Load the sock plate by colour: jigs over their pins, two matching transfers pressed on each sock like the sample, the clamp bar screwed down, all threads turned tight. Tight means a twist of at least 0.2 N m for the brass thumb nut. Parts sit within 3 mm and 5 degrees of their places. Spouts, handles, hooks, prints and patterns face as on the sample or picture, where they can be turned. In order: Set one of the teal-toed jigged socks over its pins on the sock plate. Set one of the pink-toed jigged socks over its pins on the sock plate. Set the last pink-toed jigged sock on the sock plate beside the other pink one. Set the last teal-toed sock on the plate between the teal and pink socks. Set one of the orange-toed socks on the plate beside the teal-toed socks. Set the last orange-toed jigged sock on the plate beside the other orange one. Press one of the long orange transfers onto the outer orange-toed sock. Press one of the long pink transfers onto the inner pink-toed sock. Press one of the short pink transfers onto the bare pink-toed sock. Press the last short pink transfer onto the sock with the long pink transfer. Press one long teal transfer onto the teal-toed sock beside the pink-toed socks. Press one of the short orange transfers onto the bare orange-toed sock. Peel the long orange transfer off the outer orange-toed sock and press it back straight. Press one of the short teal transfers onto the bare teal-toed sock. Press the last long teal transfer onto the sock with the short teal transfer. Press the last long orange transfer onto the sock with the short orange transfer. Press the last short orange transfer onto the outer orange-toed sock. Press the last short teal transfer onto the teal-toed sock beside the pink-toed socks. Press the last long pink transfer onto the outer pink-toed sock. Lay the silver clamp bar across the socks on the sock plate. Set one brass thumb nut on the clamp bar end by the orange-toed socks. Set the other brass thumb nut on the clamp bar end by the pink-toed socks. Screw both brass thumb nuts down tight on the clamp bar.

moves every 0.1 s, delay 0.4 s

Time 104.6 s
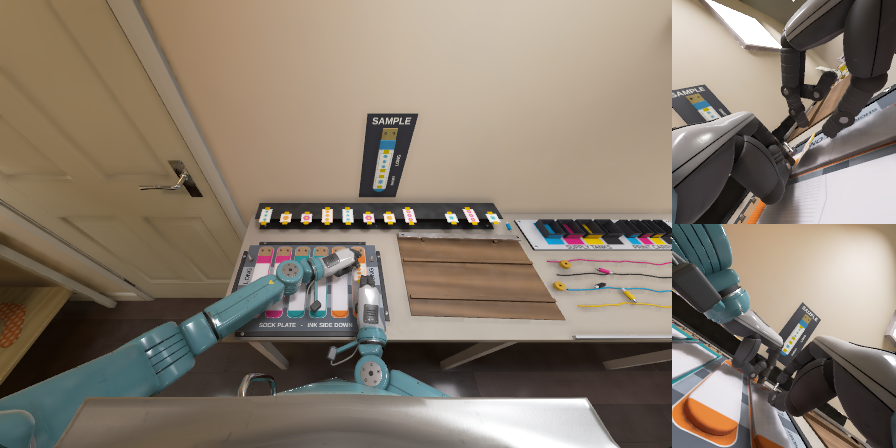C550 R519646317500564577513424564007t515531624i515562625m506544574e578612232 L516652336552580530431560460000t521456580i517452624m506457574e427604266 E500550

R549497525e534482511 L500500484i502509496
R550500528e531481514 L500500478
R551500530 L500501476
R550500529 L500502477i499504498
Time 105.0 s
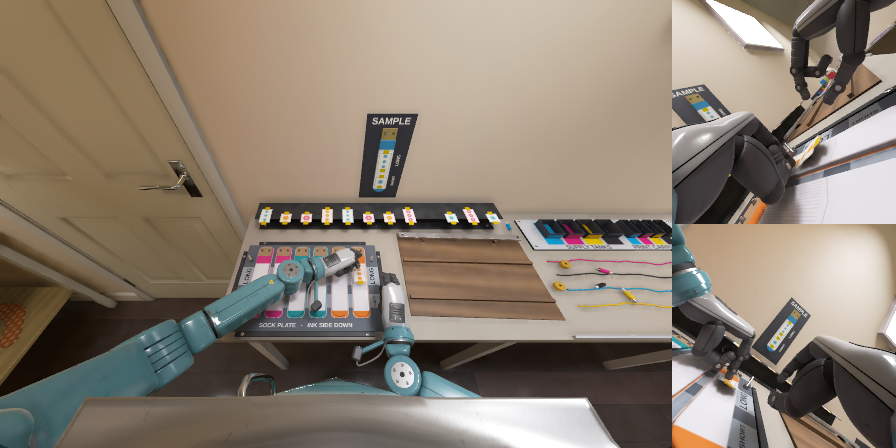C550 R537640318501564577513424564009t515530624i515564625m506544574e595605230 L516651335551581530430559459000t521456580i518456623m506457574e424603266 E500550

R550500529 L500503479
R550501529 L500505483i498502499
R550501529 L499506490i499501499
R550500529 L499504494i499501499
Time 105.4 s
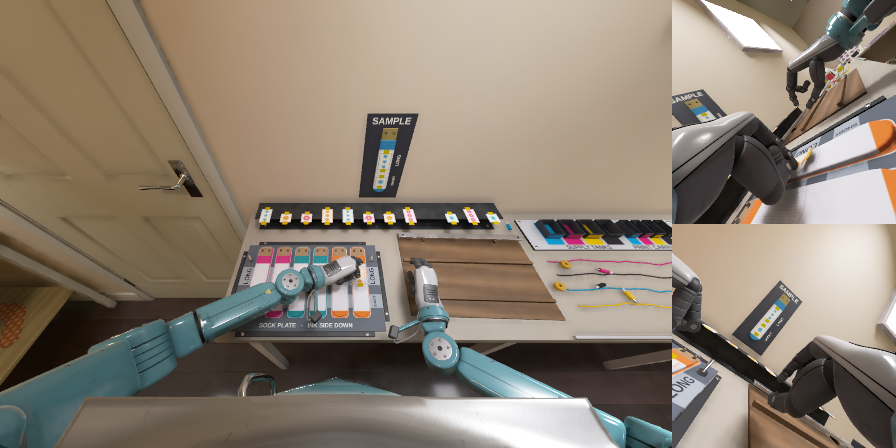C550 R555640328501564577513424564009t515530624i515564625m506544574e605599235 L516651328551581530430559459000t521457580i521460622m506457574e420602266 E500550

R551501529 L501501496i499501500
R551501529 L500495501i498500500
R550500529e506489519 L498488508
R548500528 L491483520i498499500
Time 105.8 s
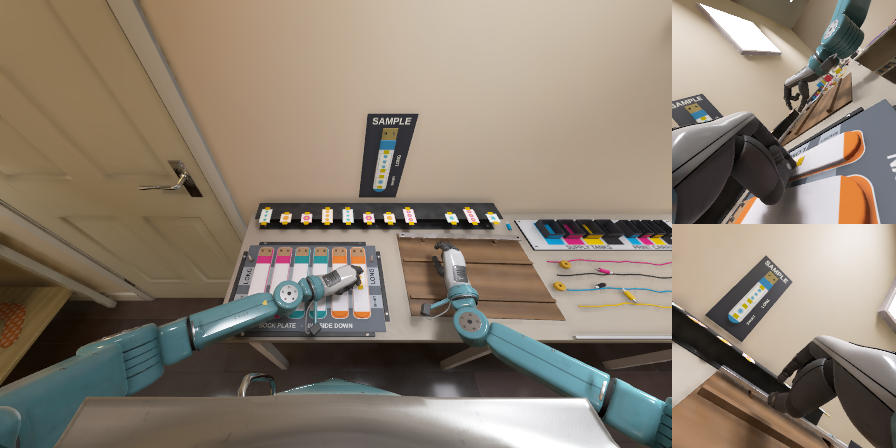C550 R579640342501564577513424564009t515530624i515564625m506544574e614591241 L516651322551580530431559459000t521456580i518456623m506457574e416602264 E500550

R546501527 L484481532i499498501
R537501521 L481481539
R525500514 L481484538i500498501
R513500507 L486489527
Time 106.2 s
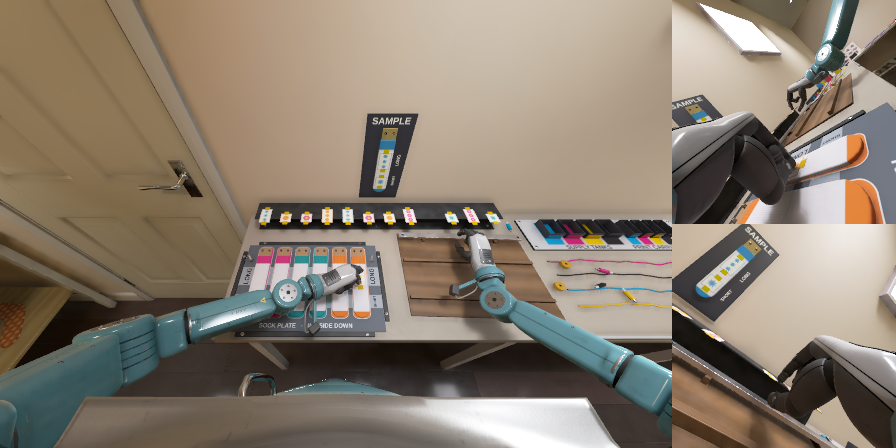C550 R598640353501564577513424563009t515530624i515564625m506544574e616587246 L516649323551581530430559459000t521456580i518455624m506457574e414598269 E500550

L493493515i500498501
L497497506
R500500500
hold
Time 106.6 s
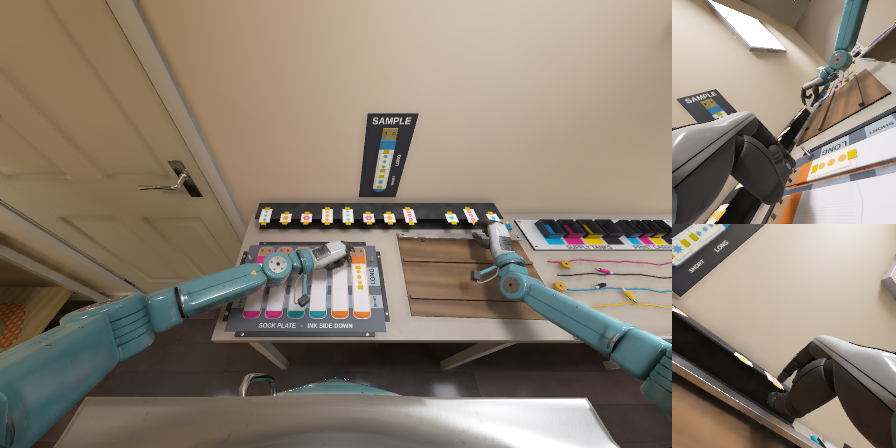C550 R614640362501564577512424564009t515530624i515564625m506544574e615585254 L508641339551581529430559459000t521456580i518454624m506457574e412593275 E500550

hold
R499500503
R499500507
R499500512
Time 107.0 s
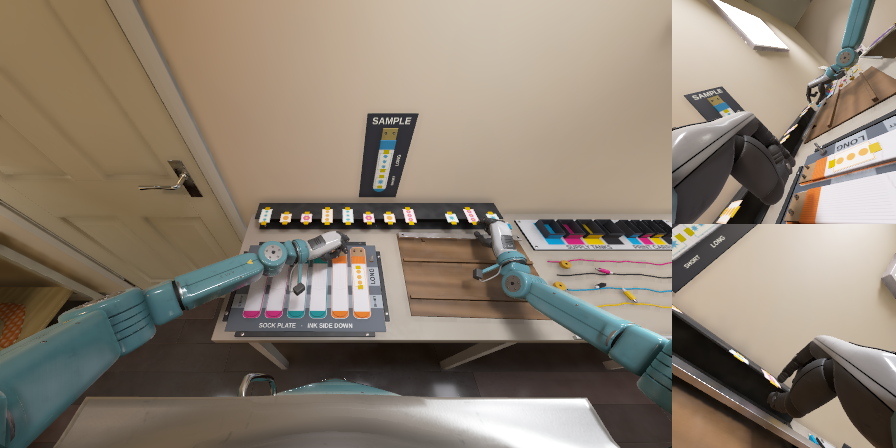C550 R615640363501564577513424564009t515530624i515564625m506544574e615585254 L506640341551581529430559459000t521456580i518453624m506457574e412593276 E500550

R500500514t500502500i500498500
R500500513t500504500i500496500
R500500510
R500499505t500503500i500496500
R500498502t500503500i500496500
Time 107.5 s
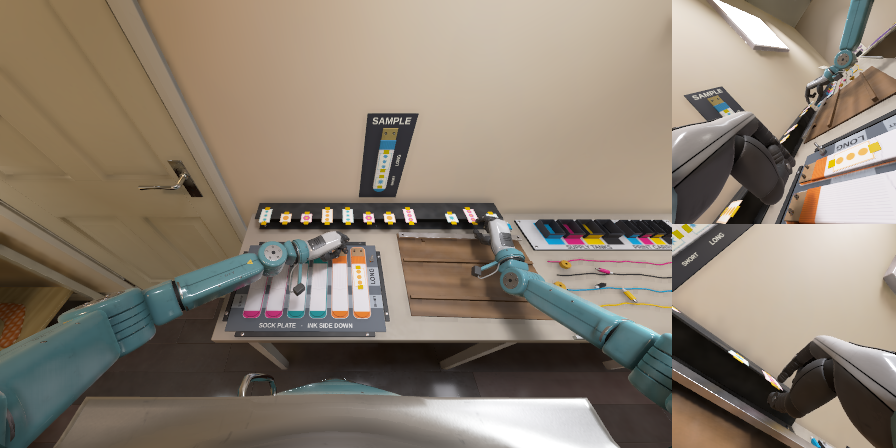C550 R615640366501564577513424564009t515530624i515564625m506544574e613586258 L506640341551581529430559459000t521456580i518453624m506457574e412593276 E500550

Ri500496500
R500498500t500503500i500495500
Rt500503500i501495500
Rt500503500i501495500
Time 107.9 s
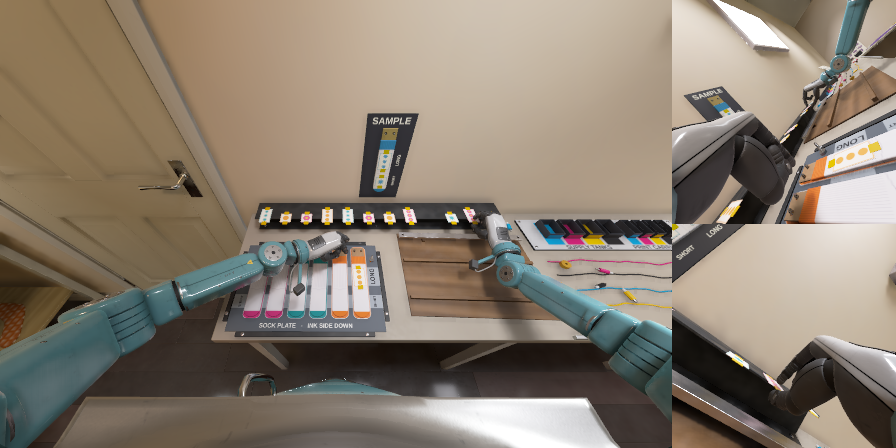C550 R615640370501564577513424564003t515533624i516560625m506544574e611586260 L506640341551581529430559459000t521456580i518453624m506457574e412593276 E500550

Rt500503501i501496500
Rt500503500i500499500
Rt500502499i500497498
Rt501504498i501494498m500500497
